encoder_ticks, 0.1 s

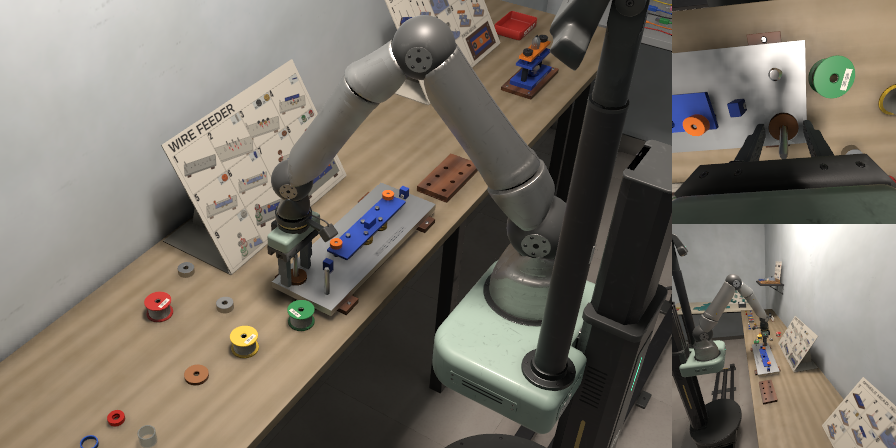R joints -16 31 6 117 -6 32 26, 461 159 48, 0 0 -100, -1 100 0, 54. Torso joints 501. Base. Camera -342 1155 1201, 45 -63 -63, -82 -58 0
1871,2401,2119,3383,1978,2410,2339,54,501,0,0,2048

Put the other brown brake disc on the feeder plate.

1872,2355,2127,3374,1988,2465,2336,54,501,0,0,2048
